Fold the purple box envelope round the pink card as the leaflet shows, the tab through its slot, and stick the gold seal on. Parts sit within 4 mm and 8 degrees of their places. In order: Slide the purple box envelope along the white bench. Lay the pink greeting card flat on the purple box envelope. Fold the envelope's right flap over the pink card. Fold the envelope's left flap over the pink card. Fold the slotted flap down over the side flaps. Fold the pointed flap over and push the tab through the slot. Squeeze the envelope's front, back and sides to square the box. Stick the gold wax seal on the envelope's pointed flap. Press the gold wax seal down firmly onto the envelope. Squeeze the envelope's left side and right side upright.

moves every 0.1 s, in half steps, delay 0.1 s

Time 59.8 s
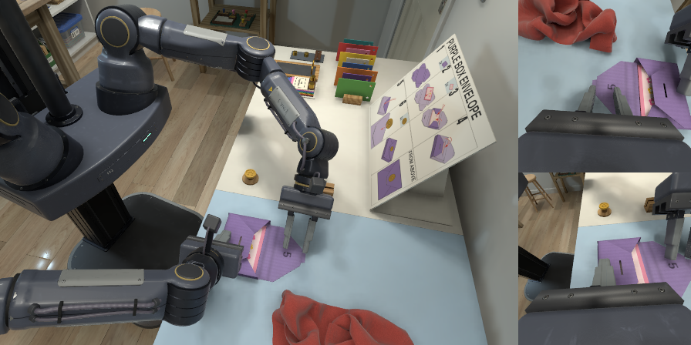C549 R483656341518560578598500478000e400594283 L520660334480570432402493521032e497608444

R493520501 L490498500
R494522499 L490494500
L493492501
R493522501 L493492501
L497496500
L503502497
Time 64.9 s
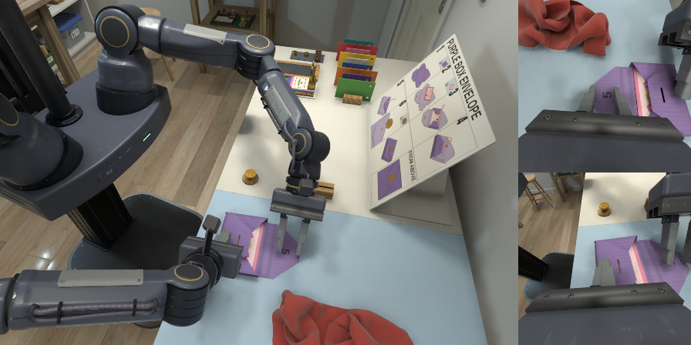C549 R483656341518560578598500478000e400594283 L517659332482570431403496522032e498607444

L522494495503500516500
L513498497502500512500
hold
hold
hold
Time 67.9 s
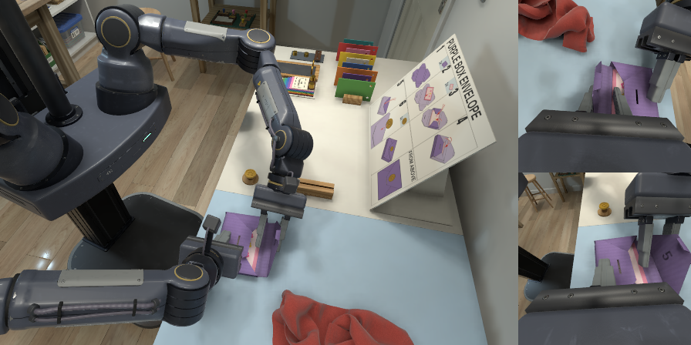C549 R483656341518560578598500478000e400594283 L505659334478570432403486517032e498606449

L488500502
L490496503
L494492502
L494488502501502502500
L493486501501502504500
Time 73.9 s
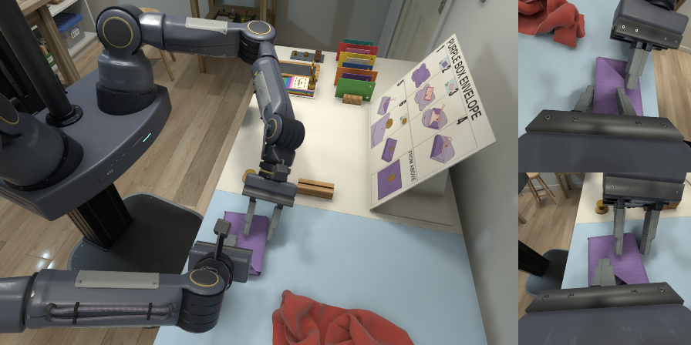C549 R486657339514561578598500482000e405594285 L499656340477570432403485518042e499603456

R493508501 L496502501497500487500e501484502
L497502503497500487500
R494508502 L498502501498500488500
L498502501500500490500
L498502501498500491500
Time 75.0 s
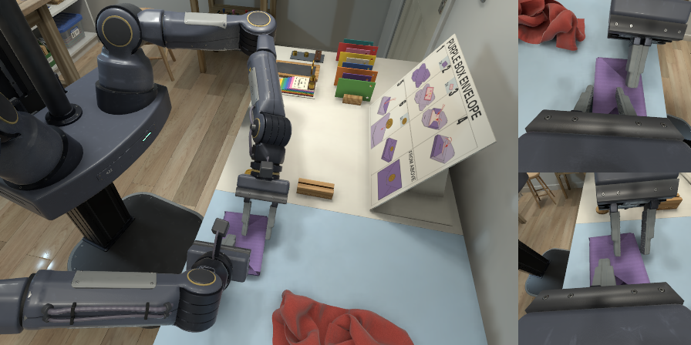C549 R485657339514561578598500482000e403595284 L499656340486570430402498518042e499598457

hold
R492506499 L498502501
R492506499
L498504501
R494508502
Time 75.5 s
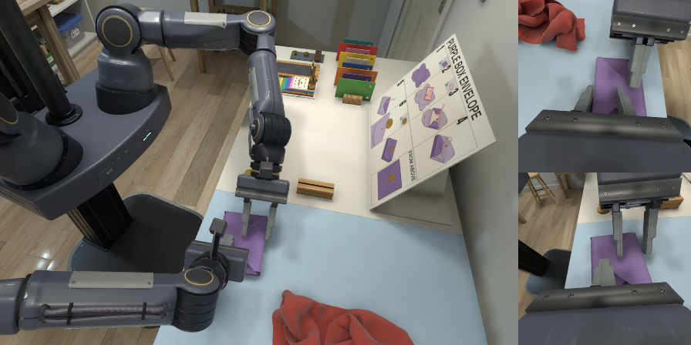C549 R484657339514561578598500482000e403595284 L499656340486570430402498518042e499598457

L497506503
hold
hold
L498506501
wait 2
R500506500 L498504501
R502506499 L500502500
R503506500 L501500502
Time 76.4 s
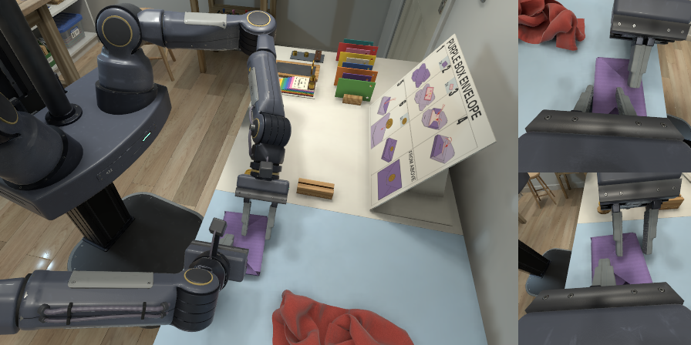C549 R485657339514561578598500482000e403595284 L499656340486570430402498518042e499598457

R501506502 L503500500
R500506500
R500506500 L501500502
L503502500
hold
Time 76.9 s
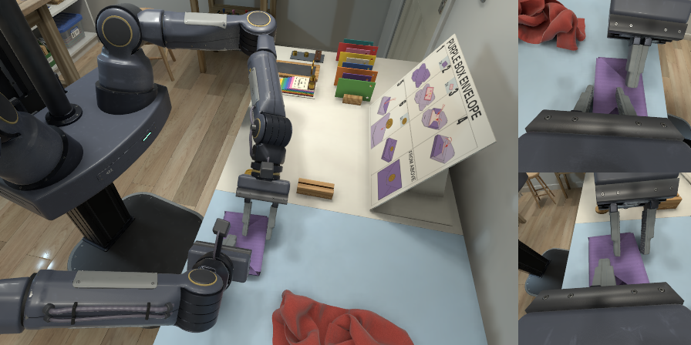C549 R486657339514561578598500482000e404595284 L499656340486571431402498518042e499598457

L501504502
L501506502
R496506501
hold
hold
R493492498 L500492503
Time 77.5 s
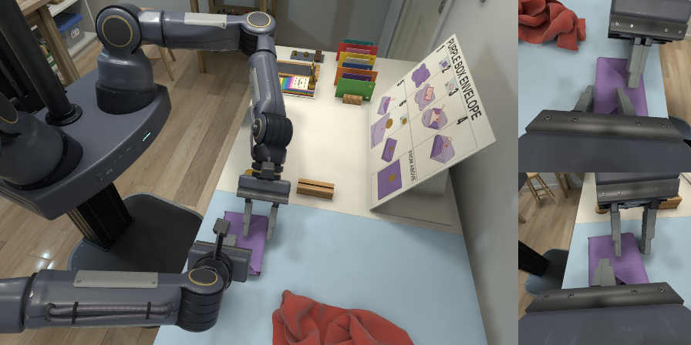C549 R486657339514561578598500482000e404595285 L499656340486570430402498518042e499598457

R492480494 L499480508
R488468476 L499468527499496498500
R484468459 L501468548499492498500
R482472447e478494492 L503472557499488498500
R485478447 L502478556498490501500
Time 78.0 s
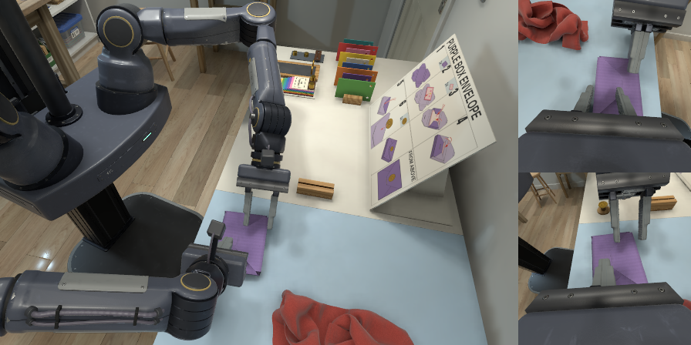C549 R484652334514562577598500482000e401591283 L500651345489570430401499515042e499593463

R487484459 L500484544498492501500
R491488474 L500490531
R495494488 L499496514500498500500
L499498506
R498500501
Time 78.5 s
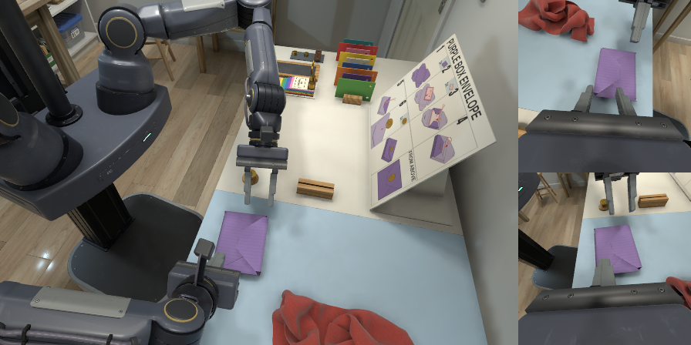C549 R481648324514562577598500482000e398590282 L500648355493570429400499508042e497588473

hold
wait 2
R506508495500498500500 L487504490499502496540
R515516487 L478508482499504493540
R522526479500496500500 L483506486501504494540
R525530477500496500500 L493502495500502497540
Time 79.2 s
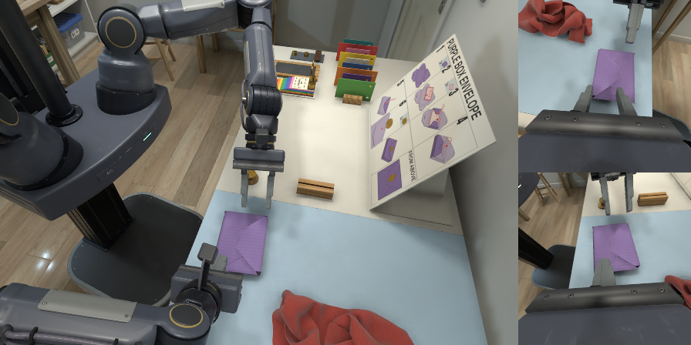C549 R483650322513562578599500483000e400591283 L498649353494570429400501510050e497587471

R520528486500496500500 L498500501500500500540
R512524495 L497498503500500500531
R504520502
R500514503499500498500 L496500498
R498508504 L480510482501502494500
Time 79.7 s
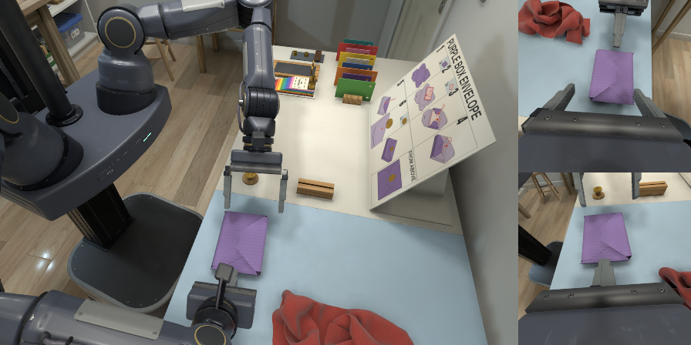C549 R487657319511561578599501486000e407597286 L497649353494570429401502511110e497586470

R498502504 L465518470500506490500
L467520473500506490500
L483522486
L492520496500502497500
L497518500
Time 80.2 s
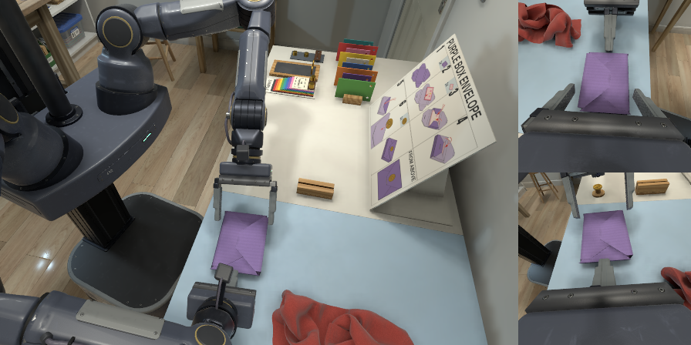C549 R487658319511562578599500486000e407598286 L492654347496570429401508514110e498584461

L498516501500500500500
L498516501
hold
L498502501
hold
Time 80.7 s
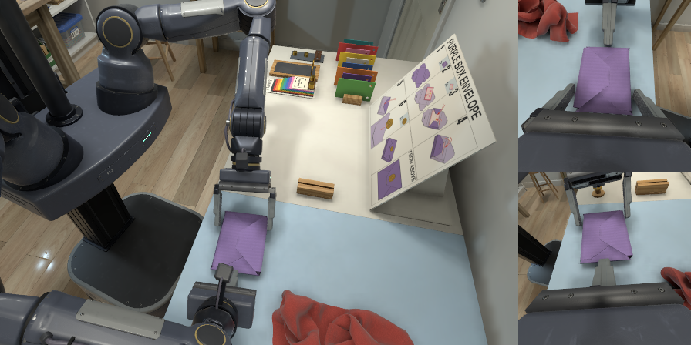C549 R487658319511562578599500486000e407598286 L492658347496571429401508514110e499586460

hold
L497500503500500500493
L494500502
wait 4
L498498501500500500496
hold
hold
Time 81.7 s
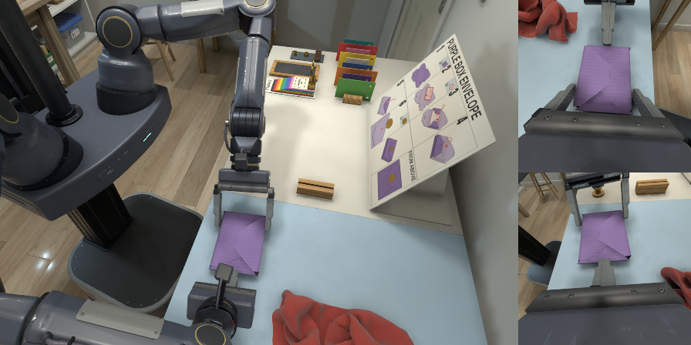C549 R487658319511562578599500486000e407598286 L491658347495571429401508514106e499586460

R497498503
R495498507
R495498509500502500500
R496498511
R498498510
R499500508
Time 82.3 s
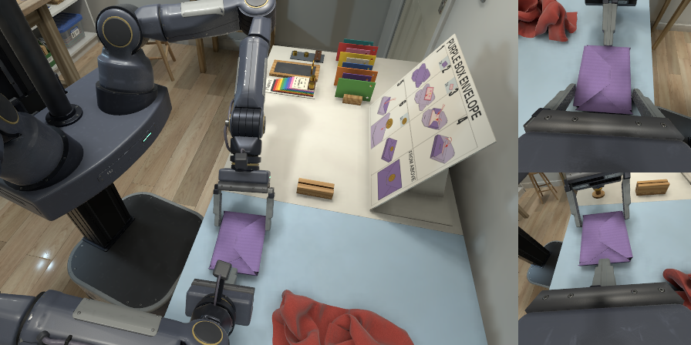C549 R487658321512562578599500485000e406597285 L491658347495571430401508515106e499586460

R499500508
hold
hold
hold
hold
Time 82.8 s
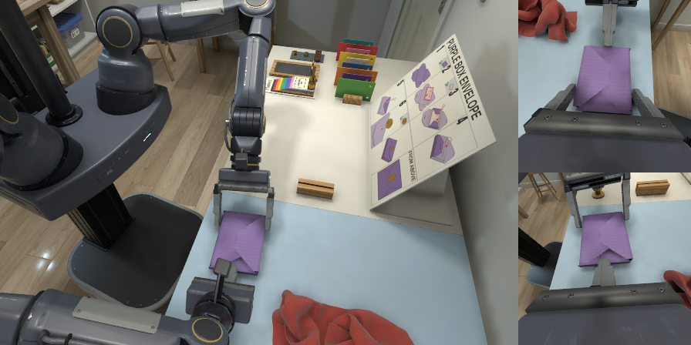C549 R487658321512562578599500484000e406597285 L491658347495571430401508514106e499586461

R499500508
R499500511
hold
R499500511
R500500513
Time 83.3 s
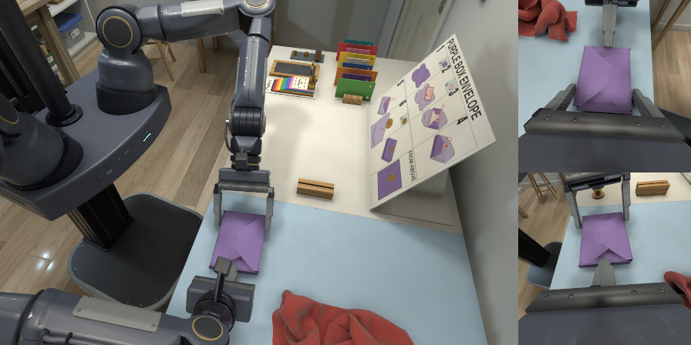C549 R487658322512562578599500484000e406597285 L491658347495571430401507514106e499586461

hold
hold
R499500511
hold
hold
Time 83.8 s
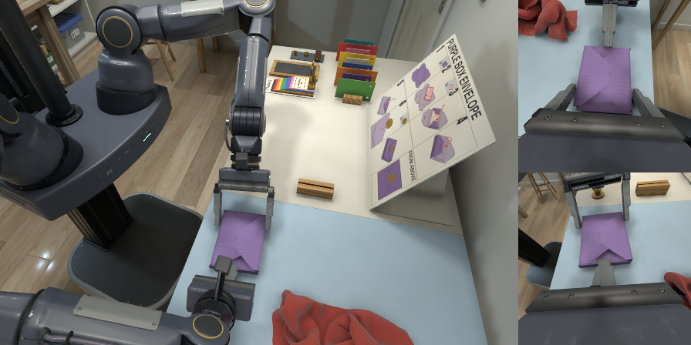C549 R487658322512562577599500484000e406597285 L491658348495571430401507514106e499586461

hold
R499500514
R500500516
R500500518
R501500520e505510503
R499500521e504514502
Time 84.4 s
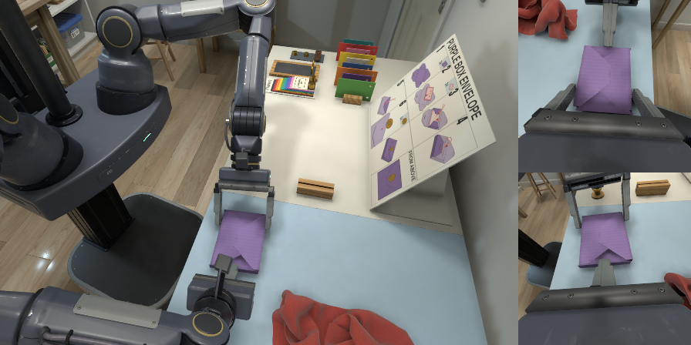C549 R487658323513562577599500484000e406596285 L491658348495572430401507514106e499586461

R499500521
R498498501500500500500 L498498501500500500500
hold
hold
hold
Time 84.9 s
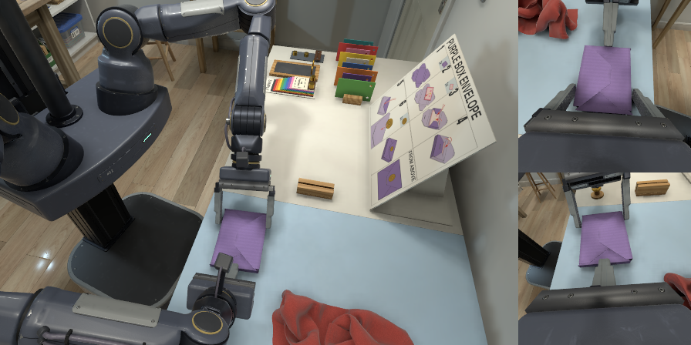C549 R487658323513563577599500484000e405597285 L491658348495572431401507514106e498585461

hold
hold
L498500501500500500504
hold
hold
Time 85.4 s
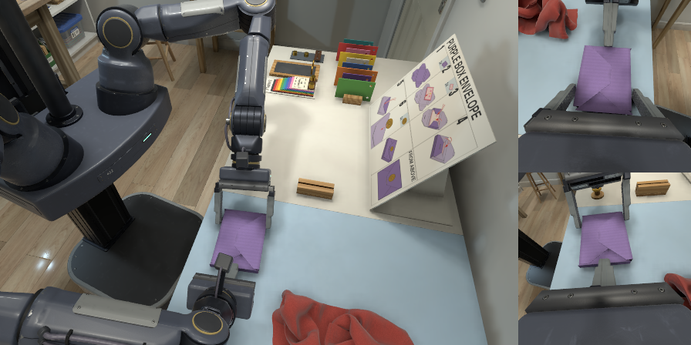C549 R487658323513562577599500484000e405597285 L491658348495572431401507514106e498585461

hold
hold
hold
hold
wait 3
L497498500499500498510
